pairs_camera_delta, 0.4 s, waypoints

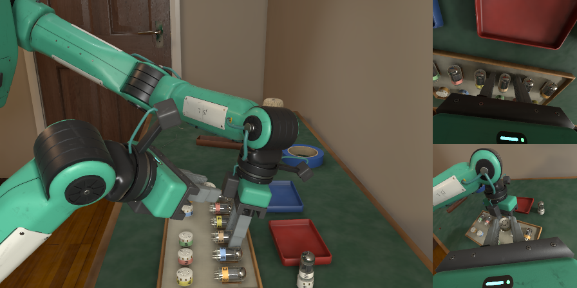R -17 64 564, 63 21 75, 60 47 -64, 24. L 32 163 698, -26 90 34, 6 37 -93, 38. Camera 425, 1 -93 -36

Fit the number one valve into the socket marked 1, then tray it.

R: position x=+0 y=+0 z=+0 grip=-24 | L: position x=+1 y=+0 z=+0 grip=-34
